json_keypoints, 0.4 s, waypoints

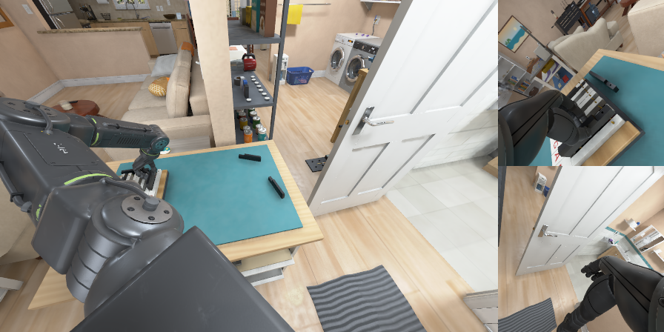R 518 -217 1413, 0 0 -100, 100 0 0, 81, tips 13 -10 103, 18 89 104, 3 90 105, -11 90 102, -24 88 86. L 180 676 906, -1 -5 -100, 76 -65 3, 7, tips 13 -30 105, 18 -49 105, 3 -49 105, -10 -48 102, -23 -44 92. Base. Head 42 46. Camera 112 56 1433, 52 46 -72, 67 -74 0
{"right": {"points": [517.8, -216.7, 1532.6, 467.2, -216.9, 1412.7, 567.8, -216.8, 1412.5], "thumb": [12.6, -10.4, 103.3], "index": [17.7, 89.0, 104.3], "middle": [3.3, 89.6, 105.3], "ring": [-10.5, 89.9, 102.2], "little": [-23.7, 87.8, 85.8]}, "left": {"points": [180.5, 682.9, 1026.3, 189.8, 667.7, 906.9, 169.6, 684.9, 906.1], "thumb": [13.2, -29.6, 104.9], "index": [17.8, -48.7, 105.2], "middle": [3.0, -48.7, 105.4], "ring": [-9.9, -47.7, 102.0], "little": [-23.1, -44.2, 92.1]}, "base": [0.0, 0.0, 0.000], "head": [0.731, 0.802]}

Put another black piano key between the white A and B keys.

{"right": {"points": [517.9, -216.8, 1532.5, 467.4, -216.8, 1412.6, 568.0, -216.8, 1412.5]}, "left": {"points": [181.9, 683.3, 1016.0, 187.8, 669.0, 896.6, 172.5, 681.8, 896.0], "thumb": [13.5, -43.5, 100.4], "index": [17.2, -39.8, 101.7], "middle": [3.5, -45.6, 104.4], "ring": [-9.9, -46.0, 101.3]}, "base": [-0.1, 0.0, 0.000]}
